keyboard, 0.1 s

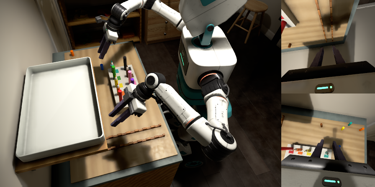R -216 712 872, -45 88 -12, -26 0 97, 39. L -113 727 458, -66 73 -18, 26 0 -97, 39. Base. Camera 929, 0 77 64, 100 0 0

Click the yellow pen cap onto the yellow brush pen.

R> a22 w11 j2
